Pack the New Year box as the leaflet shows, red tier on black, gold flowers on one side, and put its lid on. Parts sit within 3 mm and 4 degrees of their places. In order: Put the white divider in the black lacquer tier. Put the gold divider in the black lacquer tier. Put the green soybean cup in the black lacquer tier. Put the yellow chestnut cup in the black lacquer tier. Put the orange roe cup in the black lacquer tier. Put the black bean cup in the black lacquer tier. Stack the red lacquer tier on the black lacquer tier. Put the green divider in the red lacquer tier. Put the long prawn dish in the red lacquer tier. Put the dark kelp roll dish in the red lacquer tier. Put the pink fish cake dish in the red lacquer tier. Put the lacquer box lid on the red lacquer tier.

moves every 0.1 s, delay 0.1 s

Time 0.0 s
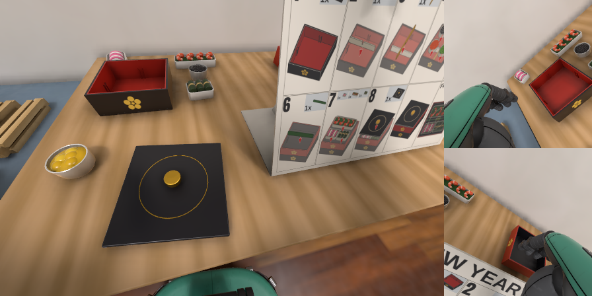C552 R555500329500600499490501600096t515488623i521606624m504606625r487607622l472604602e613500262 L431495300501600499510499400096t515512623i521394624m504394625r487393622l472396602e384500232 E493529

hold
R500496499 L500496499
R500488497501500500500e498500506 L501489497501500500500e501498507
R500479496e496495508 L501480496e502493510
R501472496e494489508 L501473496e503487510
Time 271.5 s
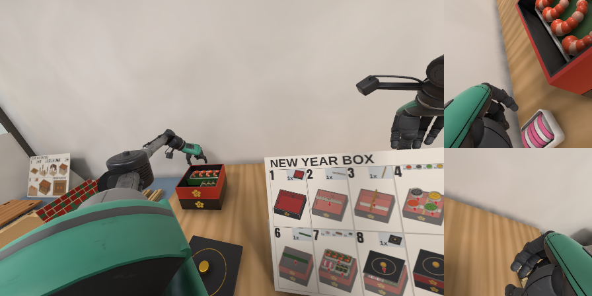C523 R603552332505600505563493577018t515530624i520563625m503563626r487563622l472566610e577519226 L454593432498594535400499497049t515497625i515410626m507457575r490460566l479461559e434542336 E557517

L502519497
L501521498t500499500i500502500
L500519499t500497500
L500514499
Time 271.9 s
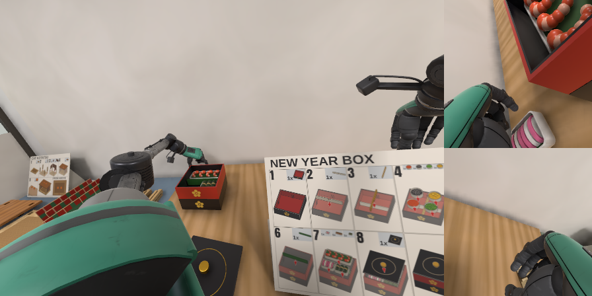C523 R603552332505600505563493577018t515530624i520563625m503563626r487563622l472566610e577519226 L454599431499594534400500498048t515497625i515411626m507457575r490460566l479461559e435543336 E557517

L500507500t500497500i500504500m500500499
Lt500500499i500501500m499500500
Lt500497500i500504500
Lt500490500i500509500m500500497r500500497l500500498
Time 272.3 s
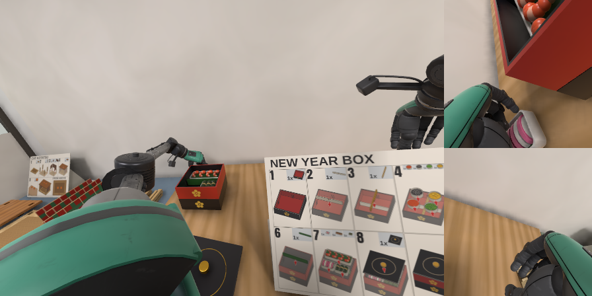C523 R603552332505600505563493577018t515530624i520563625m503563626r487563622l472566610e577519226 L455603431500594534400500498044t515494624i515414626m506457574r490460566l479461559e436544337 E557517

Lt500496500i500504500m501500500r499500500l501500500
Lt500493500i500506500m500500501r500500501l500500501
Lt500499500
Lt501491500i501511499m500500498r500500499l500500499
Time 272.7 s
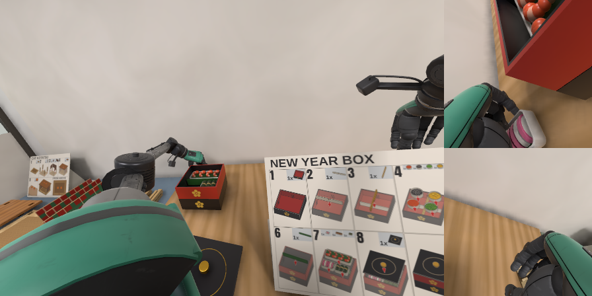C523 R603552332505600505563493577018t515530624i520563625m503563626r487563622l472566610e577519226 L455603431500594534400500498035t515488625i515421626m506457574r490460566l478461560e436544337 E557517

Lt501484498i502517497m500500497r500500497l501500497
Lt501481498i502518497m500500497
Lt501479496i501519496m500500497r500500497l501499497
Lt501480497m500500497r500500497
Lm500500497l500500498
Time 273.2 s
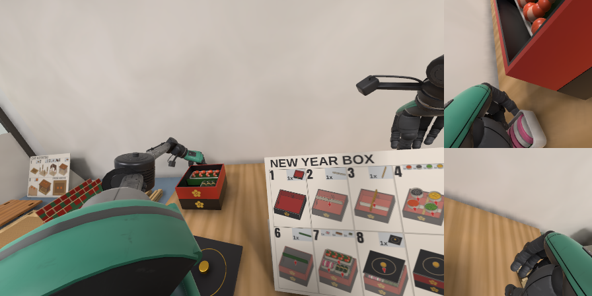C523 R603552332505600505563493577018t515530624i520563625m503563626r487563622l472566610e577519226 L454603431500594534400500498033t515487625i515422625m506457570r490460562l479460556e436544337 E557517

Lm500500497r500500497l500500498
hold
L500493499m500500497r500499497l500499498
L500484499
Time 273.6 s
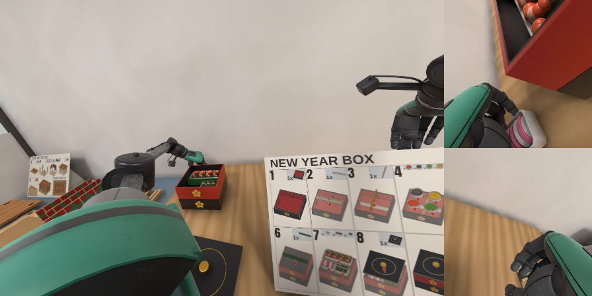C523 R603552332505600505563493577018t515530624i520563625m503563626r487563622l472566610e577519226 L454603431500594534400500498033t515487625i515422625m506456566r490460559l479460553e435544336 E557517

L501470498m500500497l500499498
L501456495m500499498r499499499
L501448489
L501447482
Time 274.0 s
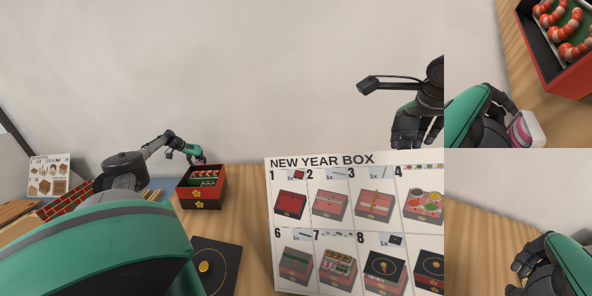C523 R603552332505600505563493577018t515530624i520563625m503563626r487563622l472566610e577519226 L455588429500594534400500499033t515487625i515422625m506456563r490459557l478459552e429541333 E557517

L501455478499497499500t500480497m500499499r500499499l500499499
L501467479497493498500e476504482
L502479481495488497500
L503485484494484496500
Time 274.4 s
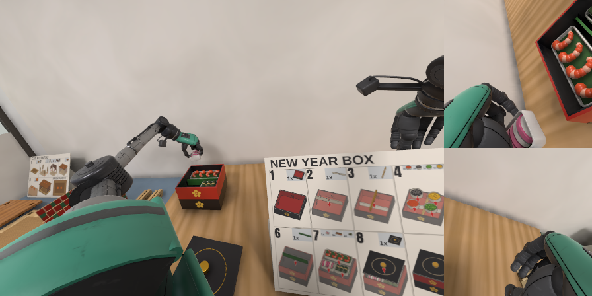C523 R603552332505600505563493577018t515530624i520563625m503563626r487563622l472566610e577519226 L456574421499595531401502490034t515487624i515422625m506455562r490458556l478458551e420542326 E557517

L502489485493482496500
L502489485493482496500
L501490483492482496500
L501490481492482496500
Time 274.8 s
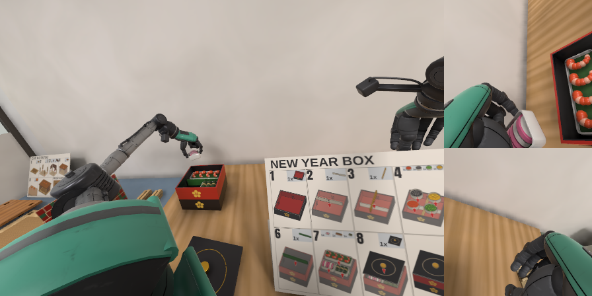C523 R603553332505600505563493577018t515530624i520563625m503563626r487563622l472566610e577519226 L456570414497598520406504465034t515487624i515422625m506455562r490458556l478458551e414542321 E557517

L501491479493481496500
L502492477493481496500
L502493476493481495500
L502493474493482495500
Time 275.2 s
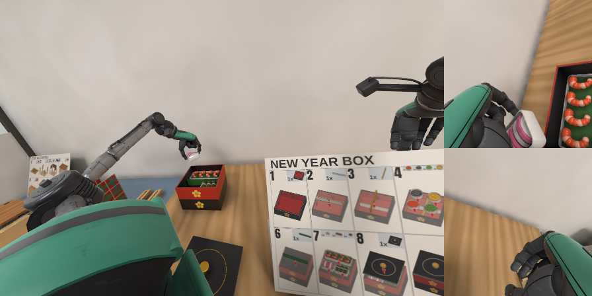C523 R603553332505600505563493577018t515530624i520563625m503563626r487563622l472566610e577519226 L457567405498600510419504442034t515487624i515422625m506455562r490458556l478458551e408542313 E557517

L501494473492482496500
L501494472492482496500
L501494472492481496500
L501494473493481496500
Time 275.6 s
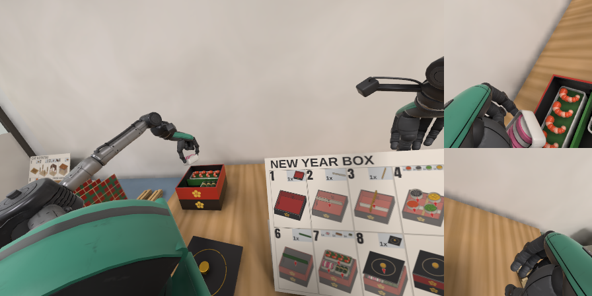C523 R603553332505600505563493577018t515530624i520563625m503563626r487563622l472566610e577519226 L457565394503600500436501423034t515487624i515422625m506455562r490458556l478458551e402541305 E557517

L501494473492482496500e491499481
L501494473492482496500e492498482
L501495474492482496500e493497483
L501495478492481496500e494496486
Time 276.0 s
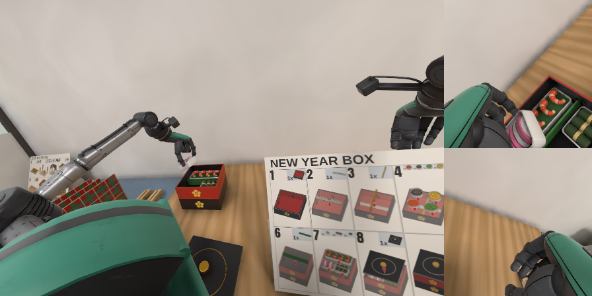C523 R603552332505600505563493577018t515530624i520563625m503563626r487563622l472566610e577519226 L458563383509599491458496409034t515487624i515422625m506455562r490458556l478458551e399539297 E557517

L500500483494484496500
L501507487496488496500
L500511491498493498500
hold
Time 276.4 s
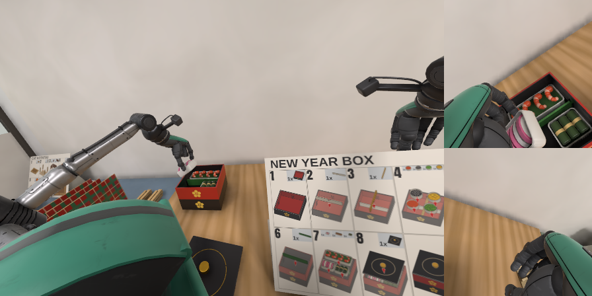C523 R603553332505600505563493577018t515530624i520563625m503563626r487563622l472566610e577519226 L458565377516598487475491404034t515487624i515422625m506455562r490458556l478458551e397539293 E557517

L500501499499499500500
hold
hold
L499507500501501501500
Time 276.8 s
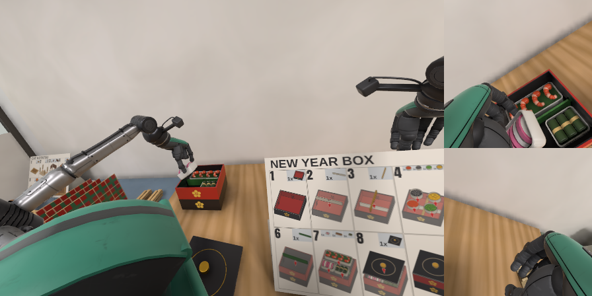C523 R603553332505600505563493577018t515530624i520563625m503563626r487563622l472566610e577519226 L458566377516598486476490404034t515487624i515422625m506455562r490458556l478458551e397539293 E557517

L499516501501501503500
L499525501501501503500
L500529501501501502500
L500529501
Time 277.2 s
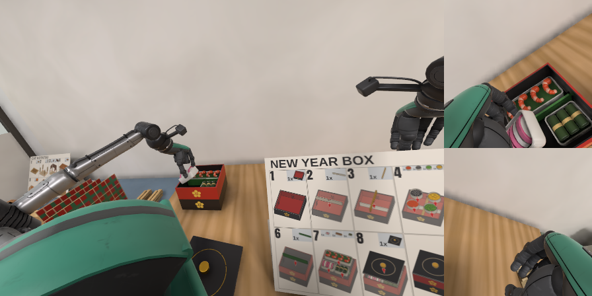C523 R603553332505600505563493577018t515530624i520563625m503563626r487563622l472566610e577519226 L458574377513598487474491404034t515487624i515422625m506455562r490458556l478458551e397539292 E557517

L500524500
L499518499e499505497
L499513499t499485498i502515498r500499500
L500507501t501495500i501505500
